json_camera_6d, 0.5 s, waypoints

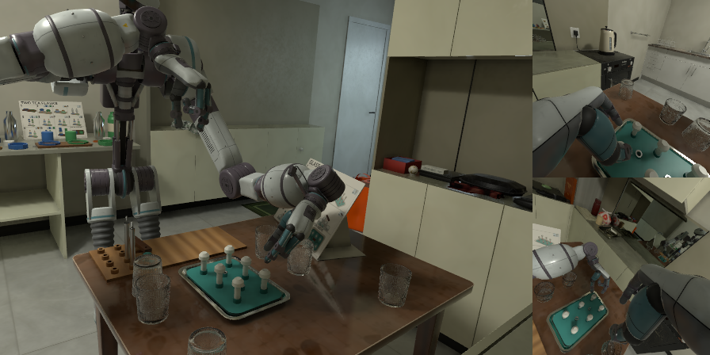R -193 -140 979, -6 97 24, 89 16 -43, 30, tips 22 21 153, 23 87 155, 8 54 93. L 10 194 1010, -67 72 18, -3 -27 96, 26, tips 22 -26 153, 22 -90 155, 9 -54 91. Base. Camera 572, 7 -97 -24
{"right": {"position": [-0.193, -0.140, 0.979], "rotation": [0.455, -0.182, 0.872, 0.888, 0.163, -0.429], "gripper": 0.030, "thumb": [0.022, 0.021, 0.153], "index": [0.023, 0.087, 0.155], "middle": [0.008, 0.054, 0.093]}, "left": {"position": [0.010, 0.194, 1.010], "rotation": [-0.740, -0.641, -0.206, -0.032, -0.271, 0.962], "gripper": 0.026, "thumb": [0.022, -0.026, 0.153], "index": [0.022, -0.090, 0.155], "middle": [0.009, -0.054, 0.091]}, "base": [0.000, 0.000, 0.000]}

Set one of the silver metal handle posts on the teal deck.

{"right": {"position": [-0.276, -0.064, 1.029], "rotation": [0.173, -0.225, 0.959, 0.982, 0.108, -0.152], "gripper": 0.014, "thumb": [0.022, 0.032, 0.153], "index": [0.023, 0.079, 0.154], "middle": [0.008, 0.054, 0.092]}, "left": {"position": [0.010, 0.195, 1.010], "rotation": [-0.739, -0.642, -0.206, -0.032, -0.272, 0.962], "gripper": 0.026, "thumb": [0.022, -0.026, 0.153], "index": [0.022, -0.090, 0.155], "middle": [0.008, -0.054, 0.092]}, "base": [0.000, 0.000, 0.000]}
